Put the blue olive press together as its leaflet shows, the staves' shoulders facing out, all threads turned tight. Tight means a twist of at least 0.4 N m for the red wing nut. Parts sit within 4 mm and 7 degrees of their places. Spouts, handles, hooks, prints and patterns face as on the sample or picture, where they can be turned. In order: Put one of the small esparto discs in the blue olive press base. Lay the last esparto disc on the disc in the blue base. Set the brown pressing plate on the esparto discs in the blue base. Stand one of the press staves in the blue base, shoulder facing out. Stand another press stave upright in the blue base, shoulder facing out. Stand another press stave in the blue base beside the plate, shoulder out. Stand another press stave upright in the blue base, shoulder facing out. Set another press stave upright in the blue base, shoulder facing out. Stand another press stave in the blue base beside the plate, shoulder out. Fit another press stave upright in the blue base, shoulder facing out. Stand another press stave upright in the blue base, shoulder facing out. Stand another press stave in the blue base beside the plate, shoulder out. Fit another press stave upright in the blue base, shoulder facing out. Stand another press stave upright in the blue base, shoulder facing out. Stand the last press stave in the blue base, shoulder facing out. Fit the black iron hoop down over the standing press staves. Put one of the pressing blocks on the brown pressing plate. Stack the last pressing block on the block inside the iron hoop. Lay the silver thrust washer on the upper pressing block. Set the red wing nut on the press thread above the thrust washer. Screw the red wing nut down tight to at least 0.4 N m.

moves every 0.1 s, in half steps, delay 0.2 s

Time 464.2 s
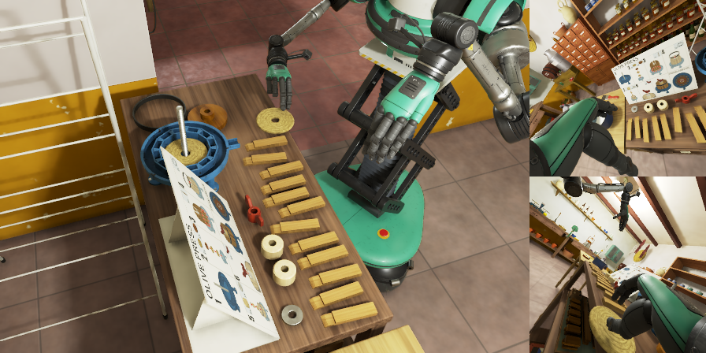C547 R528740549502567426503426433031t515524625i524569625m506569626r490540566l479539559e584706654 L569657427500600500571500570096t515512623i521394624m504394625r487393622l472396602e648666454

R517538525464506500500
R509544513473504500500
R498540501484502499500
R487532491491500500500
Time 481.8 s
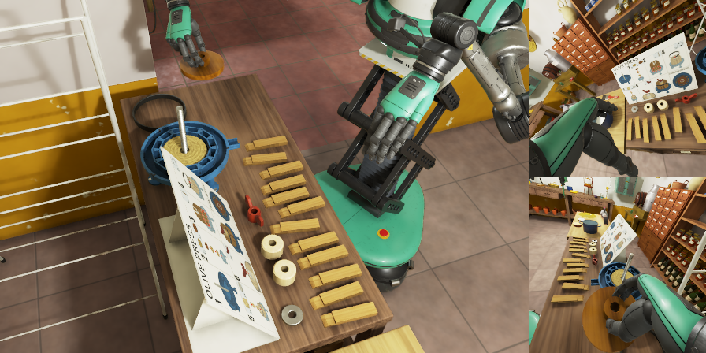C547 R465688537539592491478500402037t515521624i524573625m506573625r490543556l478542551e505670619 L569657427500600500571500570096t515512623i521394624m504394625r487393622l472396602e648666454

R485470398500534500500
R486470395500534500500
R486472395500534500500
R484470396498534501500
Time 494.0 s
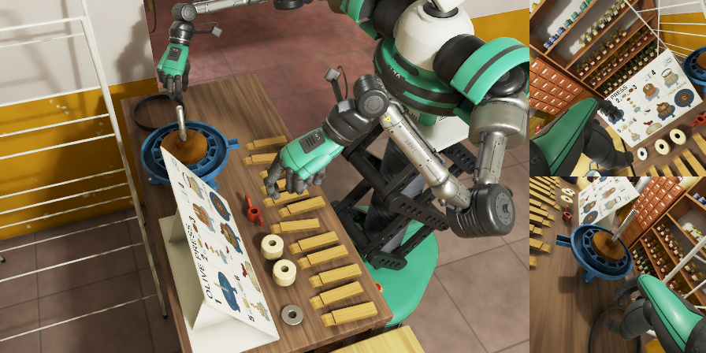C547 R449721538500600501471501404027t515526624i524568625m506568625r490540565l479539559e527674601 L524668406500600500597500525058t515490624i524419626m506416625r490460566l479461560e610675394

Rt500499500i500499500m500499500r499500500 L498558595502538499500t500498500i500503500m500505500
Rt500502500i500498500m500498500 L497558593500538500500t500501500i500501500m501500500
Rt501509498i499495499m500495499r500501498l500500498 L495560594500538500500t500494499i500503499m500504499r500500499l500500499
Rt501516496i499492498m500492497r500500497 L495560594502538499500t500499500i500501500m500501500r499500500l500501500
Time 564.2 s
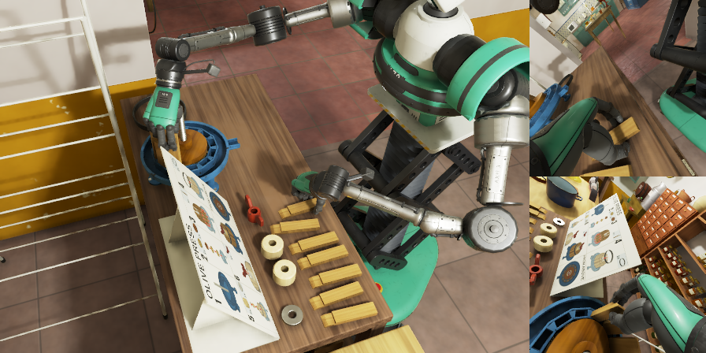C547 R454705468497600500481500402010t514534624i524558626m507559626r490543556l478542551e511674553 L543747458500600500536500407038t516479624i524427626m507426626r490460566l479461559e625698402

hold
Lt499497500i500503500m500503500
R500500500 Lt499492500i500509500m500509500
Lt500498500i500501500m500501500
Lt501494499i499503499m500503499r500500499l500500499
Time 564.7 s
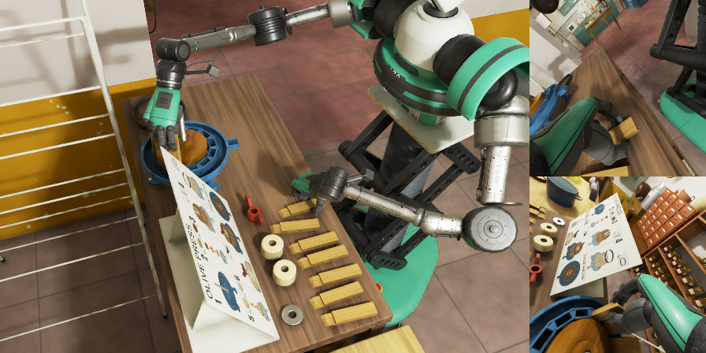C547 R454705468497600500481500402010t514534624i524558626m507559626r490543556l478542551e511674553 L543747458500600500536500407035t515478624i524428626m507428625r490460566l479461559e626698402

Lt501490498i499505499m499504499r500500497l500500497
Lm499506499
Lr500500497l501500497
Lr500500497l501499498
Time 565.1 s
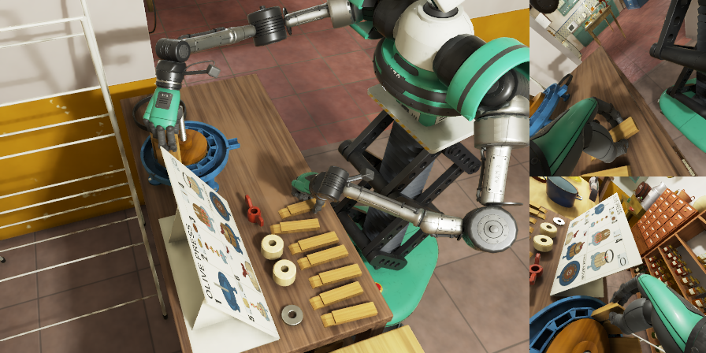C547 R454705468497600500481500402010t514534624i524558626m507559626r490543556l478542551e511675553 L543747458500600500536500407025t515472624i523433625m506432625r490460564l479461557e626698402

Lm500503499l501499498
Lr500500497l500500498
Ll500500498
Lr500499497l500500498
hold
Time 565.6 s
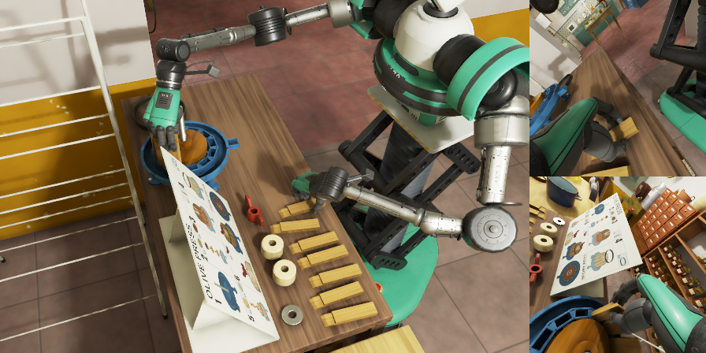C547 R454705468497600500481500402010t514534624i524558626m507559626r490543556l478542551e511675553 L543747458500600500536500407025t515472624i523433625m506433625r490460559l479460553e626698402

hold
R500502500 L500496500r499499498l500499499
R500506500 L500490500
R500512500 L500478500
R501516502 L498466501502502504500
R503516501 L494456505503508510500r500498499l500499499
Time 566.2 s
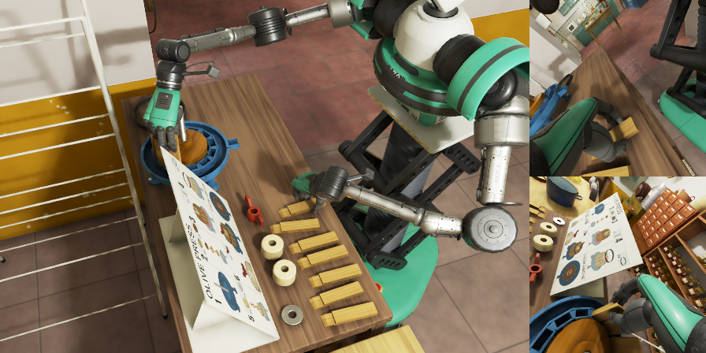C547 R454706468497600500481500402010t514534624i524558626m507559626r490543556l478542551e512675553 L543746458500600500536500407025t515472624i523433626m506433625r490458557l479459552e625697401

R501510502t501507498i499496498 L487452506506512517500
R500504500t500502500i500499500m500499500 L480454510510520524500
Rt500499500i500501500m500501500 L474458511513526531500
Rt500499500i500501500m500502500 L469460513514528538500
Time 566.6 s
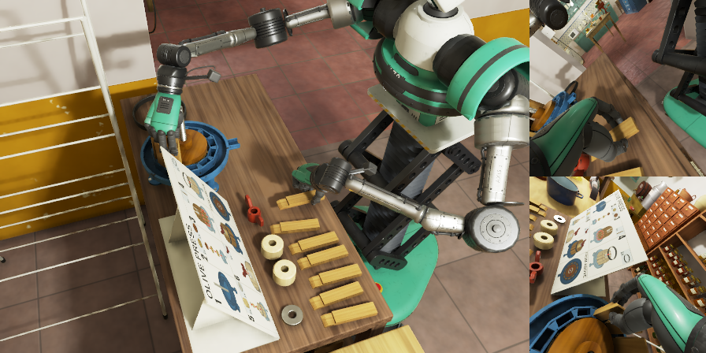C547 R454709468497600500481500402010t514534624i524558626m507559626r490543556l478542551e512676553 L541737459491600504530506405025t515472624i523433626m506433625r490457556l478458551e625696400

Rt500498500i500502500m500502500 L467462514515530539500
R500492500t500498500i500503500m500503500 L467464514515530539500
R500482500t500495500i500507500m500505500r500499501l500499501 L467466514515530539500
R503466501500498500500t501497500r500499502l500500503 L467466514516530541500
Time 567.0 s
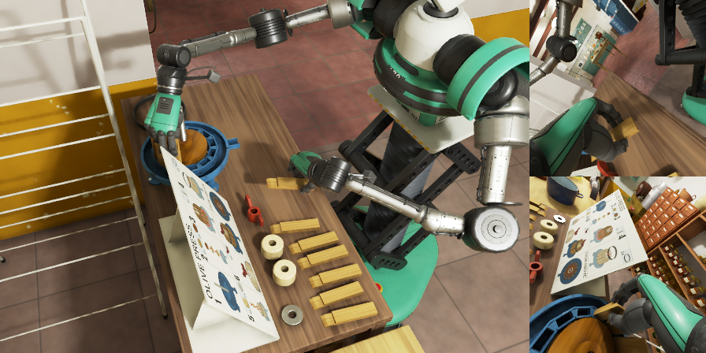C547 R454709468497600500481500402015t514531625i524560626m507561626r490543556l478542551e512676553 L533728462468593518505521402025t515472624i523433626m506433625r490457556l478458551e624698402

R505454502500496500500i500503500r500498506l500499504 L464466513516532541500
R513442505497492499500r500499504l501497504 L464466513516532541500
R528440506495484494500r500497504l501498505 L464466513515530539500
R549446514492470488500r500498503l500500503 L464468513515530539500
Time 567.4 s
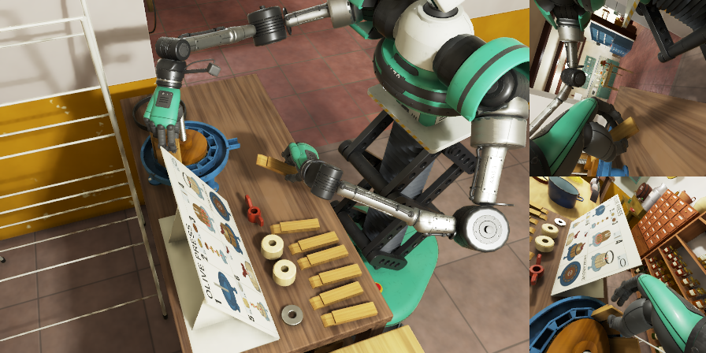C547 R455701468497600500483499402023t515528625i524566626m507566626r490541560l478541554e511673553 L525721466449577538477530407025t515472624i523433626m506433625r490457556l478458551e620702406

R567450518488458486500r500499503l500501503 L462468514516530541500
R578456522487452482500l501500502 L462468514516532541500
R583458524486448480500r500500502l501500501 L462468514515530539500
R587460522485446478500r500501501l501499501e503506505 L466472512512526534500
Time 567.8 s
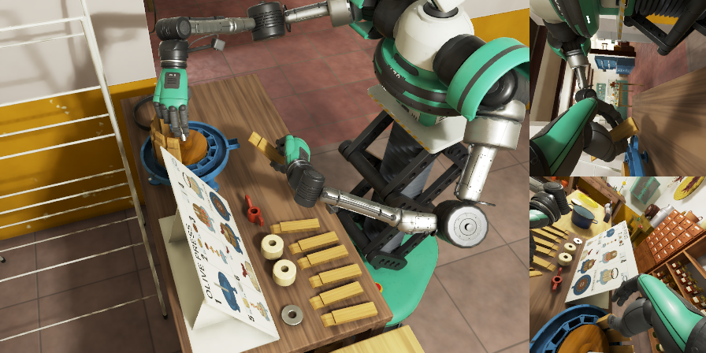C547 R466690471506600493505493400023t515528625i524566626m507566626r490539564l478540559e511673556 L517713469440555558449529419025t515472624i523433626m506433625r490457556l478458551e610704413

R587460522483446479500r500501501e501506502 L472476512512522528500
R584464521485448478500r500501501 L481482507508514521500
R579472519486452480500 L488490504504508512500
R566484512490462485500 L496494500501504506500
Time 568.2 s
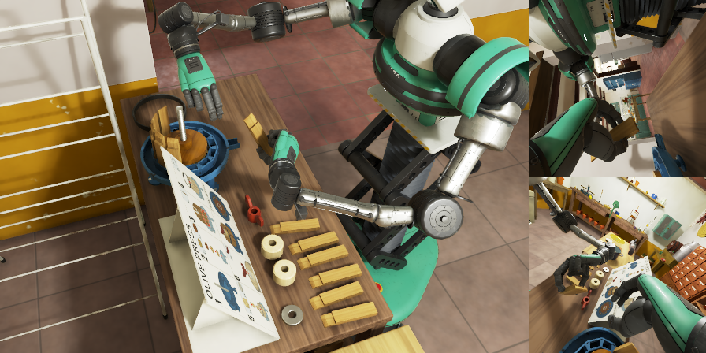C547 R484682475523597487539479411023t515528625i524566626m507566626r490540565l479539560e511675557 L511707473442535573429522433025t515472624i523433626m506433625r490457556l478458551e600704418

R550496506493474490500
R530504501496486493500
R513506500
R504506500501498497500
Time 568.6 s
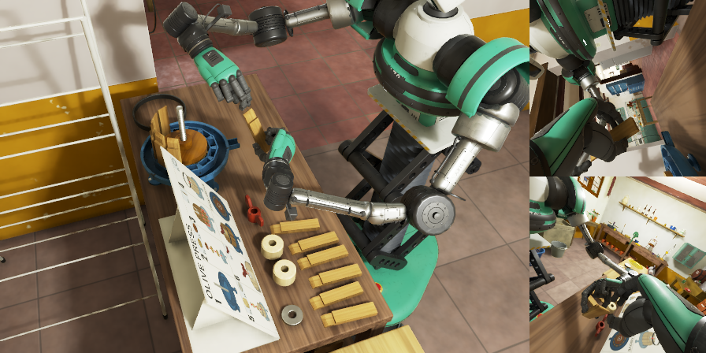C547 R497679477534593487557469424023t515528625i524566626m507566626r490540566l479539560e512678556 L510706473442532575427519435025t515472624i523433626m506433625r490457556l478458551e599703419

hold
hold
hold
hold
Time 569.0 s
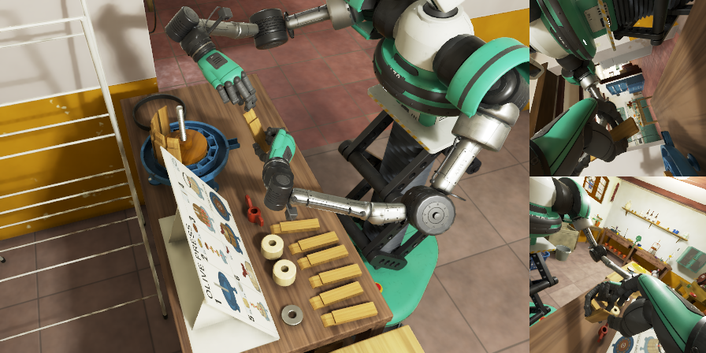C547 R498680477536593488558468425023t515528625i524566626m507566626r490540566l479539560e512678556 L510706473442532575427520435025t515472624i523433626m506433625r490457556l478458551e599703418

R502504499
R504510498498498501500
R508518498
R510524497
R513532496499500498500
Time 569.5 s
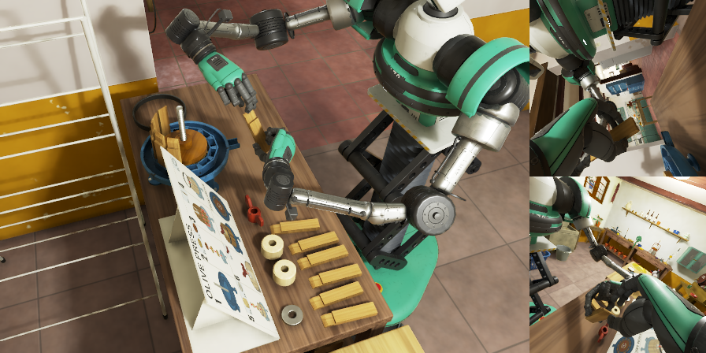C547 R498682477536593488558468426023t515528625i524566626m507566626r490540566l479539560e513679556 L510706473442532575427520435025t515472624i523433626m506433625r490457556l478458551e599703418

R515538495
R513536496
R512530496t500504500i500495500m500496500
R510520497t500506500i500493500m500494500
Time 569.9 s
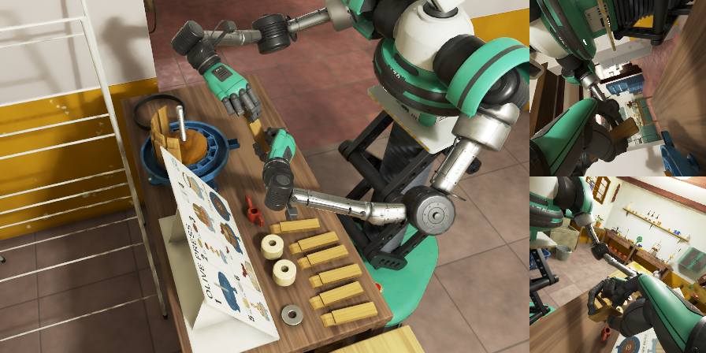C547 R501689476536592487558467426023t515528625i524566626m507566626r490540566l479539560e515684557 L510706473442532575427520435025t515472624i523433626m506433625r490457556l478458551e599703418

R506512499t500506500i500493500m500494500
R502506499t500505499i500495499m500495499
Rt500505499i499496499l500500499
Rt501509497i499495498m499496498r500500497l500500497 Lt499493499
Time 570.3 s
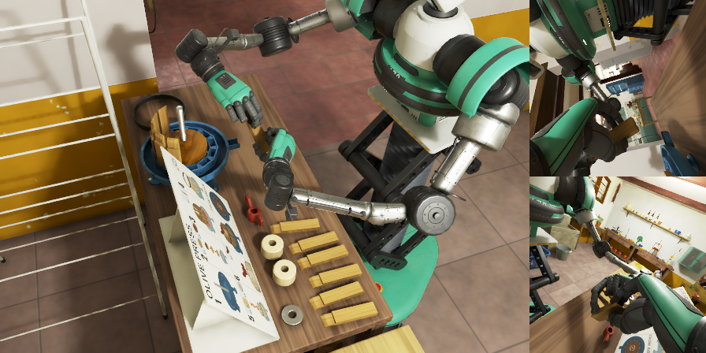C547 R502692475536592487558467426012t515533625i524559626m507560626r490540566l479539560e516686558 L510706473442532575427520435025t515472624i523433626m506433625r490457556l478458551e599703418

Rl501500497
Rt501510497i499494498m500496498r500500497
Rr500500497l501501497 Lt499494498m500502499
Lt500498500i500501500m500501500
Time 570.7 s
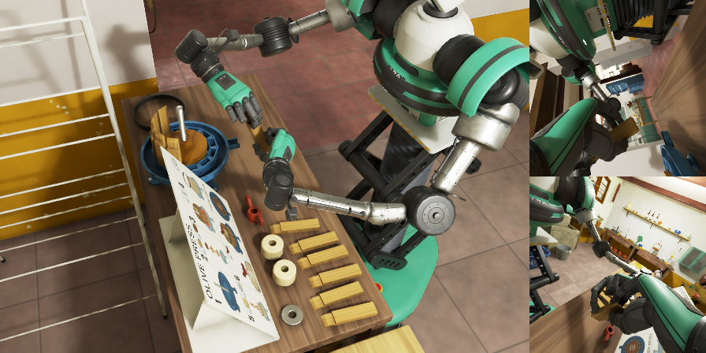C547 R502692475536592487558467426010t515534624i524559626m506559625r490540563l479539557e516686558 L510706473442532575427520435025t515473625i523433626m506433625r490457556l478458551e599703418

Rr500500497 Lt500501500i500499500m500499500
Rr500500497l500500498 Lt500501500i500498500m500498500
Lt500502500i500498500m500498500
Rr500501497l500500498 Lt500502500i500497500m500497500
Lt500506500i500495500m500495500r500501501l500501501
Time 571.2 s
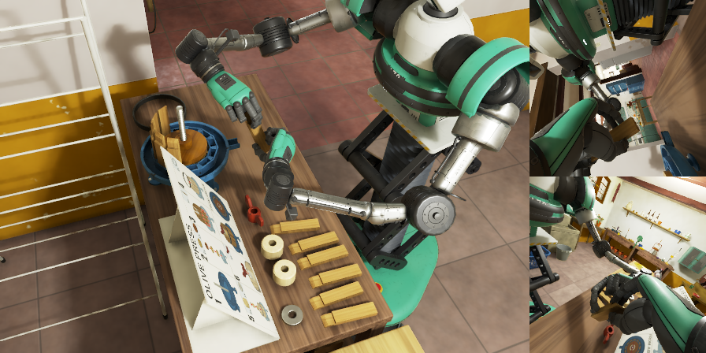C547 R502692475536592487558467426010t515534624i524558626m507559625r491540559l479540554e516686558 L510706473442532575427520435028t515474625i523432626m506431625r490457556l478458551e599703418

Lm500496500r500501502
Rr499501499l500501499 Lr500502506l501502505
Lt500501500r500501504l501501504
Lr500503504l501501506
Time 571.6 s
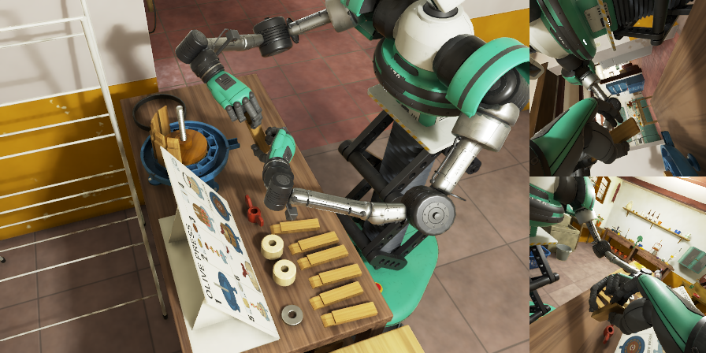C547 R502693475536592487558467426010t515534624i524558626m507559625r491541557l479540552e516686558 L510706473442532575427520435038t515479625i523427626m506427625r490458557l478459552e599703418

Rm499496499r500502499l500501499 Lr500501505
Ll500501504
L504498496r500499503l500500502
L510496488l500500501
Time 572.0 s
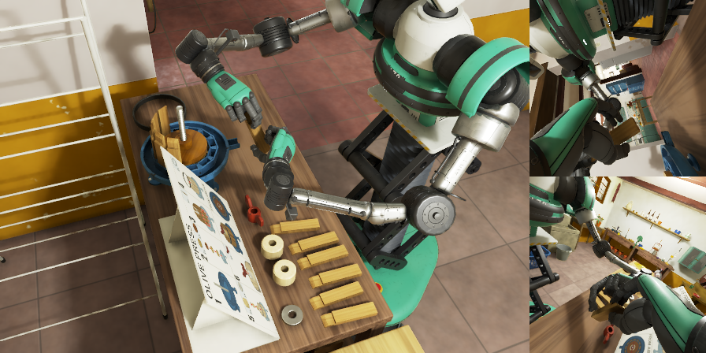C547 R502693475536592487558467426010t515534624i524558626m506559625r490542556l478541551e516686558 L510706473442532575427520435039t515480625i523426626m506426625r490460564l479461558e599703418

R497496504 L518494478498498496500r500500501
R492492506501500502500 L525494470496496493500
R474492506504506507500 L531502464493490486500e538494468
R453494501506512513500 L535512463488484475500
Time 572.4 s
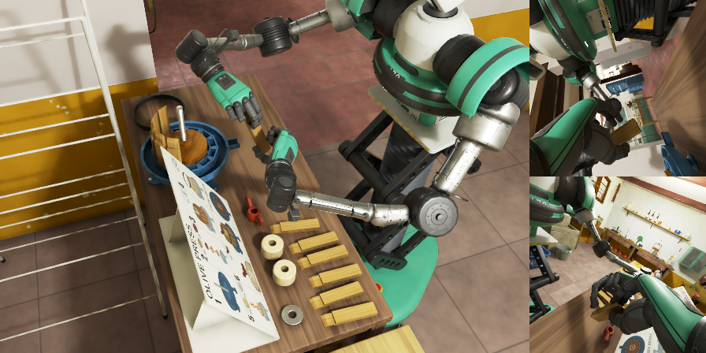C547 R502692476536592488558467426010t515534624i524558626m506559626r490543556l478542551e515685558 L512705469442534574428520434039t515480625i523426626m506426625r490460566l478461560e603703416

R431502492510520520500 L536528464482478464500
R416512484513528527500 L532538466479474457500
R407520479518532531500e486460485 L531542469476472456500
R405522476519532533500e488460479 L531544469475470454500
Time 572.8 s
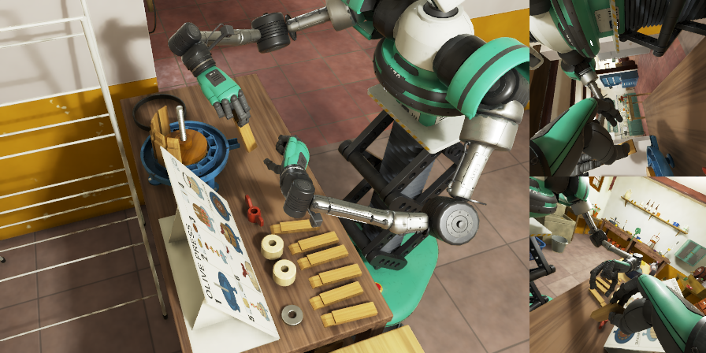C547 R490692475525596490553477418010t515534624i524558626m506559626r490543556l478542551e513680556 L519710462442552562442526423039t515480625i523426626m506426625r490460566l478461560e613701408

R415522477514528529500e491468473 L531544469477470453500
R429522479511520522500e497476470 L530544470477470453500
R447520484504512513500 L529544468475470454500
R464518486502506508500 L529546468475470454500
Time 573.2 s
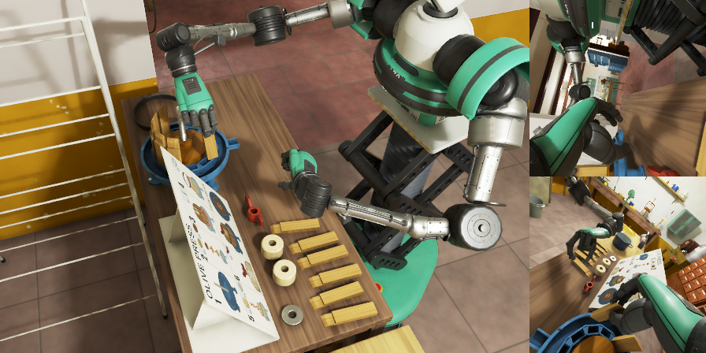C547 R471697471504600498537497407010t515534624i524558626m506559626r490543556l478542551e511672550 L526720454453579539469526409039t515480625i523426626m506426625r490460566l478461560e619697403

R478512491 L527546469477470453500
R486506494 L528546471477470453500
L524542472478472460500
L521536474480476465500
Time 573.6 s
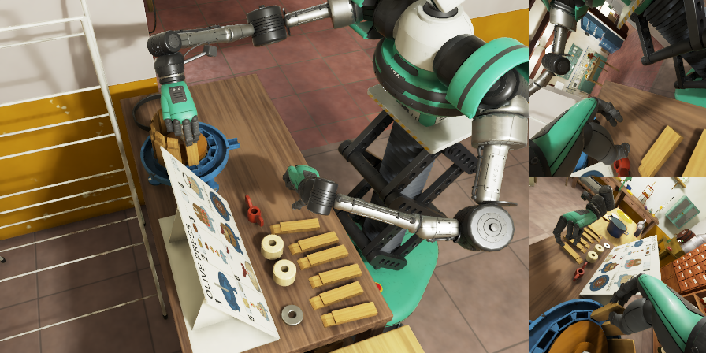C547 R464700469500600500534500406010t515534624i524558626m506559626r490543556l478542551e511670546 L533731447477596516497515401039t515480625i523426626m506426625r490460566l478461560e620694400

L515526481487484473500
L510516488491490482500
L504508496
L502502499
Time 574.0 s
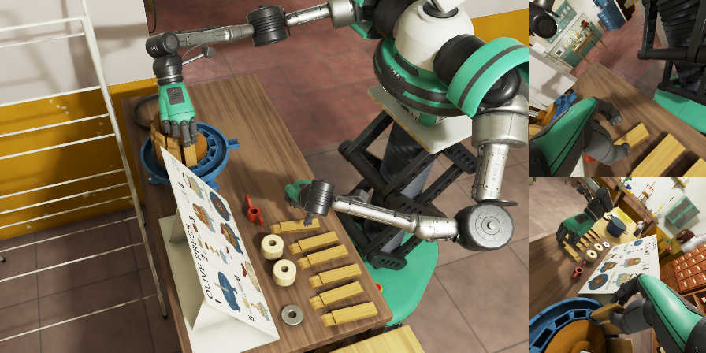C547 R463701469499600500534500406010t515534624i524558626m506559626r490543556l478542551e511670546 L537738441498600502513502401039t515480625i523426626m506426625r490460566l478461560e619692399

hold
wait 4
L500502500
R503502501 L500508500
R503506501498500501500 L500516500
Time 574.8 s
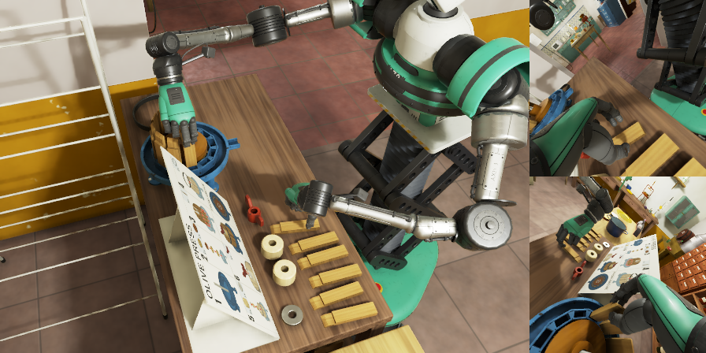C547 R463701469499600500534500406010t515534624i524558626m506559626r490543556l478542551e511670546 L538739441500600501515501401039t515480625i523426626m506426625r490460566l478461560e619692399

R501508502 L500522500
R500510500498500501500 L501526502
R502512499 L501528502
R502512499 L502522499
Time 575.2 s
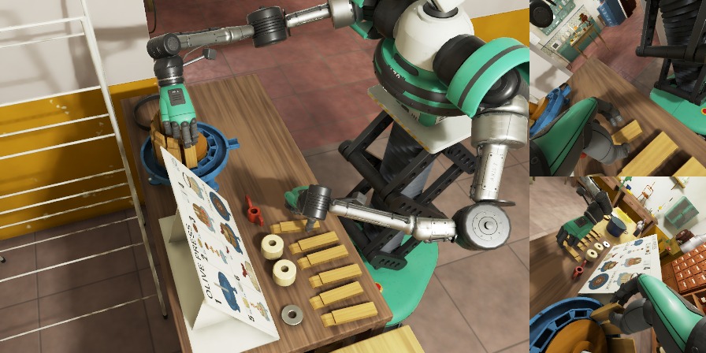C547 R464702469499600499534500406010t515534624i524558626m506559626r490543556l478542551e511672547 L538743441500600501515501401039t515480625i523426626m506426625r490460566l478461560e619694400

R500510500 L502516499
R500506500 L500510500
R500504500
L500502500
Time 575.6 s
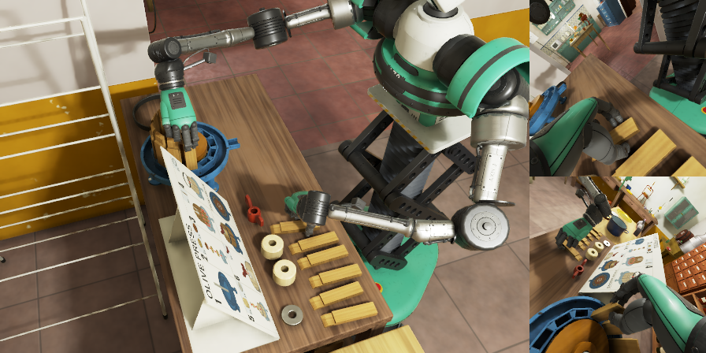C547 R464705469499600499534499406010t515534624i524558626m506559626r490543556l478542551e511673547 L538747441500600501515501401039t515480625i523426626m506426625r490460566l478461560e619695401

hold
Lt500496500i500504500m500503500
Lt500491500i500509500m500509500
Lt500497500i500502500m500501500
Lt500492498i500503499m500503499r500500499l500500499
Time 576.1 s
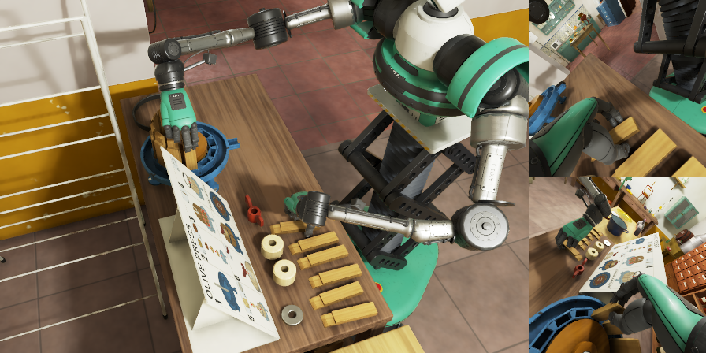C547 R464705469499600499534499406010t515534624i524558626m506559626r490543556l478542551e512673547 L538747441500600501515500401036t515479625i523428626m506428625r490460566l478461560e619695401

Lt501489497i500505498m500504498r500500497l501500497
Li500506499
Lr500500497
Lr500500497l501500498
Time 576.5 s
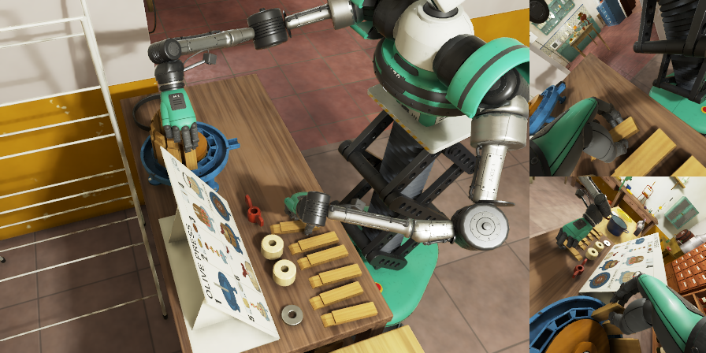C547 R464705469499600499534499406010t515534624i524558626m506559626r490543556l478542551e512673547 L538747441500600500515500401025t515472624i524433625m506432625r490460564l479461558e619695401

Ll501500498
Lr500500497l500500498
Lr500500497l500500498
hold
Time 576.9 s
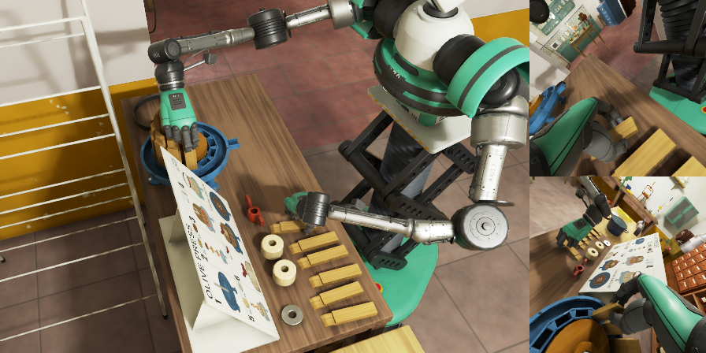C547 R464705469499600499534499406010t515534624i524558626m506559626r490543556l478542551e512673547 L538747441500600501515501401025t515472624i524433625m506433625r490460561l479461555e619695401

Lr500499498l500499498
hold
R501502502 L500496500
R502508499500498500500 L500490500i499504499r499499498l500499499
R502514499 L500478500e500486491
R502518499502496499500 L500468500498498501500
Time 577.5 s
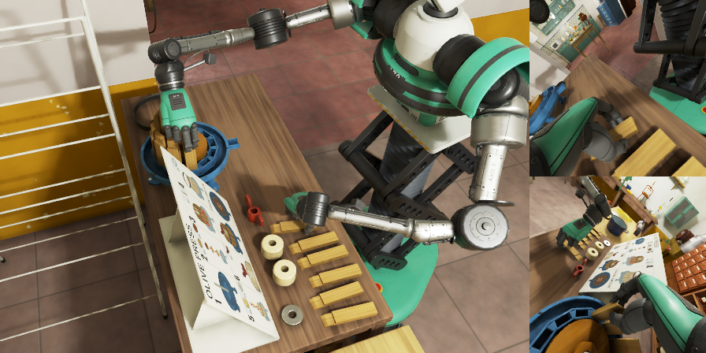C547 R464705469499600499534499406010t515534624i524558626m506559626r490543556l478542551e512673547 L538747441500600501515501401025t515472624i524433625m506433625r490459558l479460552e619695401

R500516500 L500452500496498502500r500498499l500499499
R500512500t500507498i499496499m500497498 L499440503496498504500
R501506502t500502500i500499500m500499500 L496432504493494508500
R501502502t500499500i500501500m500501500 L491436509487492511500
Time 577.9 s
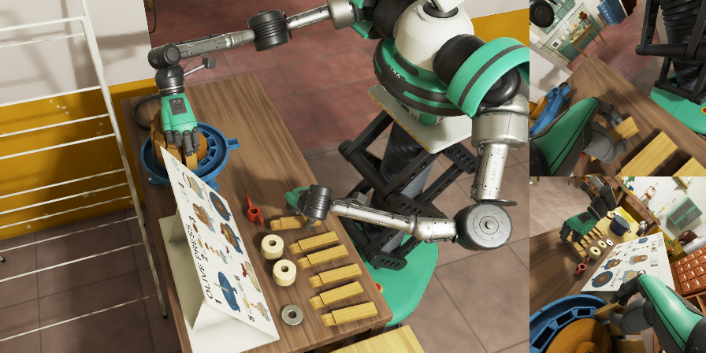C547 R464709469499600500536500407010t515534624i524558626m506559626r490543556l478542551e512674546 L538739441499600499516499401025t515472624i523433625m506433625r490458556l478458551e620691398

Rt500499500i500501500m500502500 L482448513481488516500
Rt500498500i500502500m500502500 L474460515478484522500
R500494500t500498500i500503500m500503500 L470474520473482527500
R500480500t500495500i500506500m500506500r500499501l500499501 L464480522468480529500
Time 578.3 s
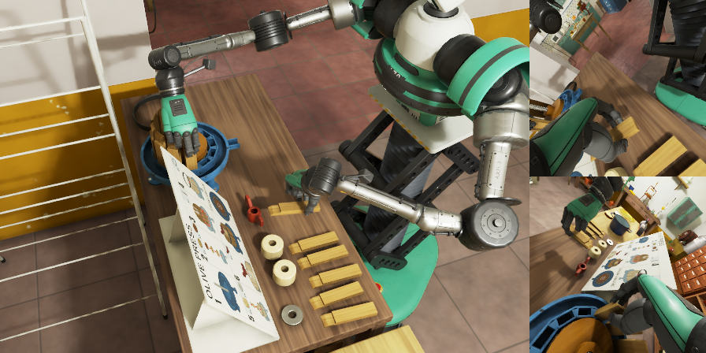C547 R464709469499600500536500407013t515532625i524560626m506560625r490543556l478542551e512674546 L535727442490599488523491403025t515472624i523433625m506433625r490457556l478458551e619688397

R502462499t500497500m500505500r500499502 L461484526468480529500
R504450498500502500500m500503500r500498506l501498505 L461484526468478529500
R509444491504508496500r500499504l501499504 L461486526467478532500
R517448485509518491500r500499507 L460486527467480532500
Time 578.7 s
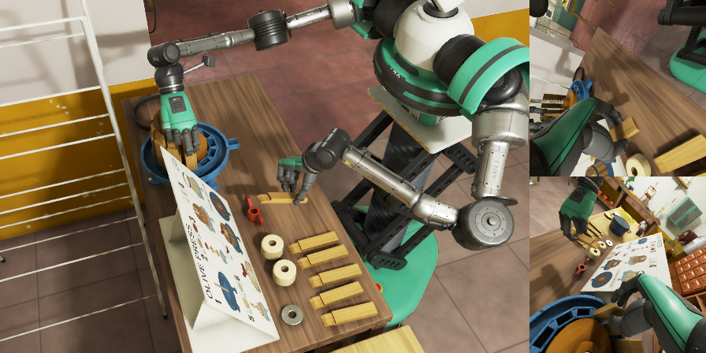C547 R464704469499600500536500407023t514528625i524565626m506566626r490542557l478541552e511672546 L526723446474590464540476411025t515472624i523433625m506433625r490457556l478458551e615689398

R530460470515530486500l501499503 L459488525466480530500
R542472459520540481500r500499504 L459488525466480530500
R548480454523546480500l500499502 L461488524467480532500
R550484453525548479500l500500502 L461488521468480529500
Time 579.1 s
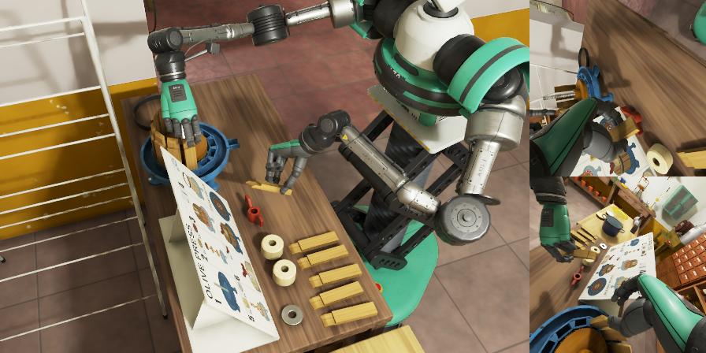C547 R469695464507599507521505402023t514528625i524566626m506566626r490541565l479539557e511668542 L517720450464571440559468426025t515472624i523433625m506433625r490457556l478458551e605692404

R552486452524550477500 L467490519472482525500
R552486452526550476500e510478462 L472492516477484520500
R551490455525550479500 L481496512483490515500
R548490458523546480500 L487496506489494510500
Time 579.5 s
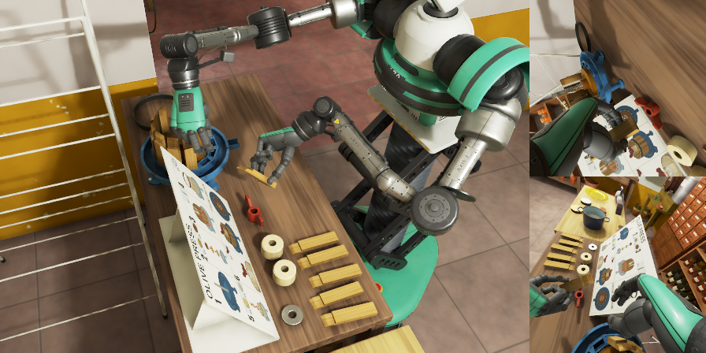C547 R480692455528594518488522403023t514528625i524566626m506566626r490540566l479539559e513665534 L510716454461550422574467442025t515472624i523433625m506433625r490457556l478458551e596695413

R543500470518536482500 L495498503
R534504479512526488500
R521510492506514495500
R511508499504506498500
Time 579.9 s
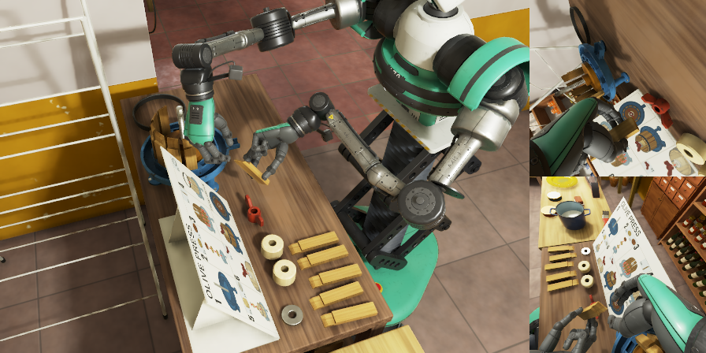C547 R490690447546586521465539415023t514528625i524566626m506566626r490540566l479539559e515663529 L507716455462542418579468447025t515472624i523433625m506433625r490457556l478458551e593695415

R504506503
R503502501
hold
hold
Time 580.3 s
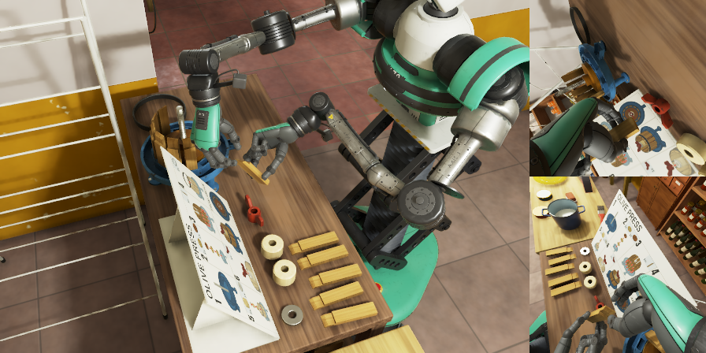C547 R492692447548585521462542418023t514528625i524566626m506566626r490540566l479539559e515664529 L507716455462542418579468447025t515472624i523433625m506433625r490457556l478458551e594695415

hold
R501502502
R504508503498500501500
R509518505497498499500
R513524509497498499500
R518530509
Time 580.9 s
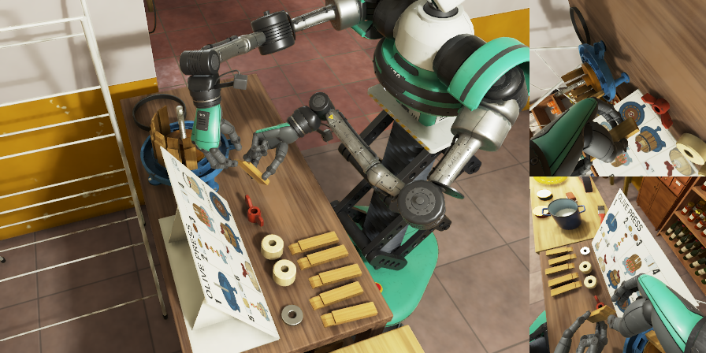C547 R493693447548585520462541417023t514528625i524566626m506566626r490540566l479539559e515666530 L507716455462542418579468447025t515472624i523433625m506433625r490457556l478458551e594695415

R518534509
R520532508
R517528507t501504500i500495500m500497500
R512520505t501506500i500493500m500494500
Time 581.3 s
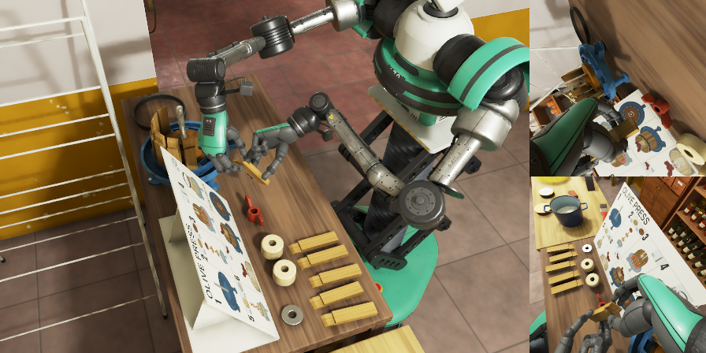C547 R496700449548585520463540416023t514528625i524566626m506566626r490540566l479539559e514672535 L507716455462542418579468447025t515472624i523433625m506433625r490457556l478458551e594695415

R508512503i500493500
Rt500505500i500495500m500494500
Rt500503499i499497499m500499499
Rt500508497i499495498m500498498r500501498l500501498
